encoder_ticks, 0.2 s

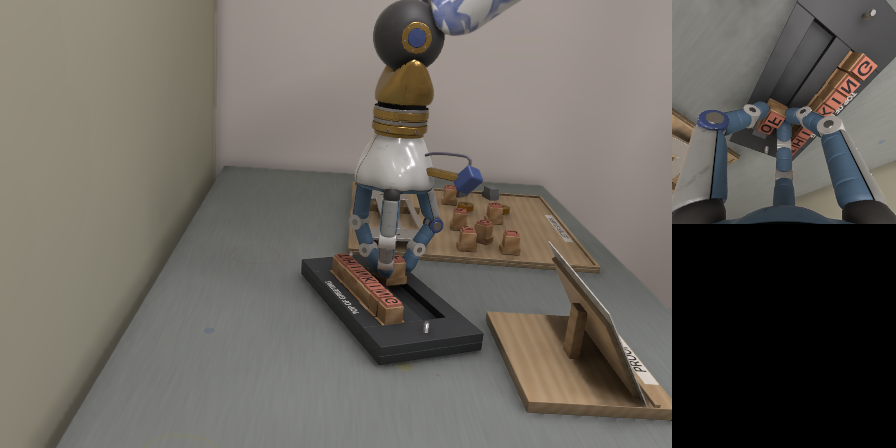R joints 1 47 8 79 -5 54 -15, 616 46 48, 1 3 -100, 92 39 2, 15, tips 0 -27 146, 9 4 146, -7 4 146. Torso joints 541. Base. Camera 694 803 347, -2 -95 -32, -100 0 6
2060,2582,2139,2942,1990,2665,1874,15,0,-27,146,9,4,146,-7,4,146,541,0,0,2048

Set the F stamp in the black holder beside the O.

2062,2590,2139,2943,1989,2654,1872,0,0,-20,144,6,0,144,-5,1,144,541,0,0,2048
